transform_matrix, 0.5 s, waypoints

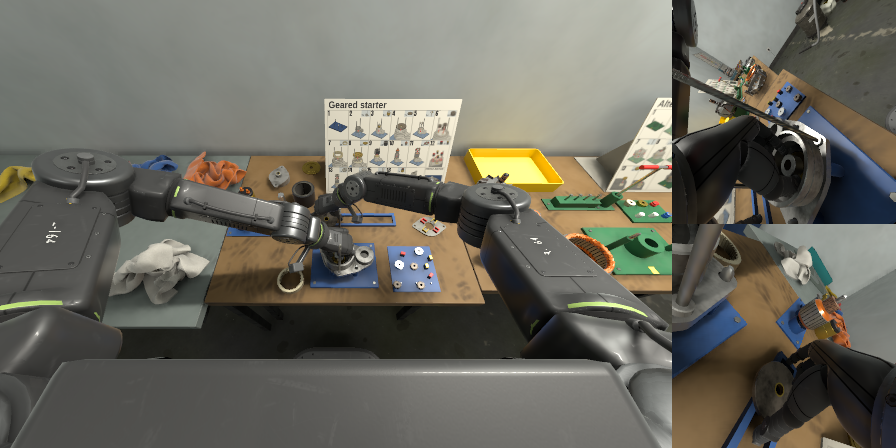R 549 34 18, 18 0 -98, 0 100 0, 59, tips 13 -10 103, 13 88 104, 5 36 62, -9 33 56, -18 33 51. L 391 -9 76, 19 -1 -98, 1 100 0, 18, tips 12 -18 104, 13 -60 105, 5 -37 59, -9 -34 53, -19 -34 47. Base. Head 0 56. Camera 126 1 620, 56 0 -83, 0 -100 0
right matrix: -0.984 -0.001 0.176 0.549 -0.002 1.000 -0.003 0.034 -0.176 -0.004 -0.984 0.018; gripper: 0.059; thumb: 0.013 -0.010 0.103; index: 0.013 0.088 0.104; middle: 0.005 0.036 0.062; ring: -0.009 0.033 0.056; little: -0.018 0.033 0.051
left matrix: -0.983 0.009 0.186 0.391 0.008 1.000 -0.006 -0.009 -0.186 -0.005 -0.983 0.076; gripper: 0.018; thumb: 0.012 -0.018 0.104; index: 0.013 -0.060 0.105; middle: 0.005 -0.037 0.059; ring: -0.009 -0.034 0.053; little: -0.019 -0.034 0.047
base: 0.000 0.000 0.000
head: 0.000 0.978

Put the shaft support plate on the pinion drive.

right matrix: -0.984 -0.001 0.176 0.549 -0.002 1.000 -0.005 0.034 -0.176 -0.005 -0.984 0.018; little: -0.018 0.032 0.050
left matrix: -0.982 0.010 0.186 0.390 0.009 1.000 -0.004 -0.009 -0.186 -0.002 -0.983 0.120; gripper: 0.025; thumb: 0.013 -0.018 0.104; index: 0.013 -0.063 0.105; middle: 0.005 -0.037 0.062; ring: -0.009 -0.033 0.055; little: -0.018 -0.033 0.049
head: 0.001 0.976
